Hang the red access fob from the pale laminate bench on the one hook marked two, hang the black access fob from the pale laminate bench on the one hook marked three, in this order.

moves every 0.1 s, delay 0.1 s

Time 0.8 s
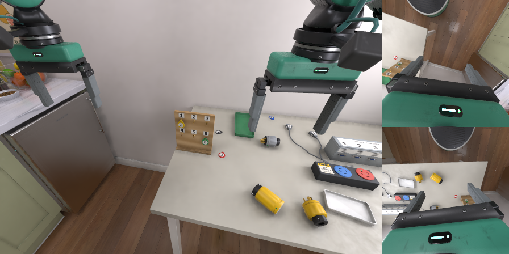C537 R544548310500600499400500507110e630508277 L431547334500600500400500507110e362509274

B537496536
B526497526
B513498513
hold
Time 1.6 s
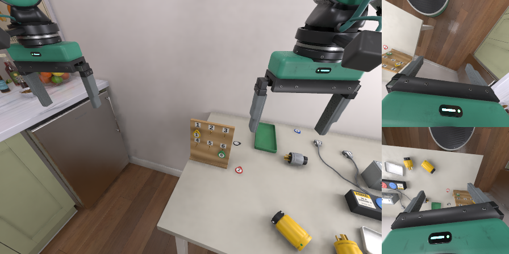C536 R544547310500600500400500507110e630508278 L431547334500600501400500507110e362509274

R503506508501503500500
R505510512501508501500
R507514517500515501496 L501499497
R508517520500522500500e500503503
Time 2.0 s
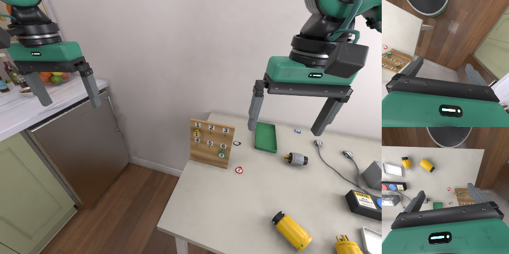C537 R545551314500600500401500517110e631509278 L431547334500600500400500507110e363509274

R507518519500527500495e499500501
R505516516501530500500
R505515514501532500497
R505516514500531500500
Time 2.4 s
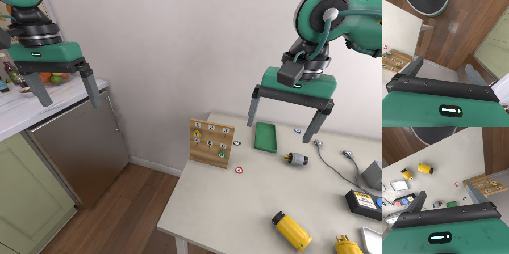C537 R548560323500600500420500561101e631510279 L431547334500600500400500507110e363509274

R506517514500531500500e497499502
R506518514500531500500e497497501
R505518514501531500496
R505518514501531500500
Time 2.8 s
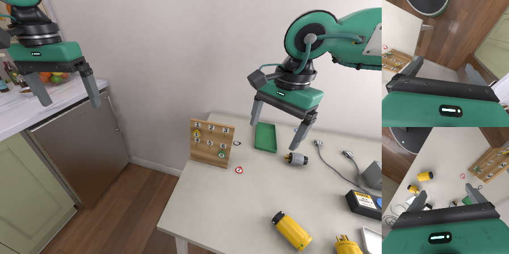C537 R551567329500600500452500588097e630510279 L431547334500600500400500507110e363509274

R505519514500531500500
R505520514500531500500e495500506
R505520513500531500496e495499505
R505520513501531500500e495500506
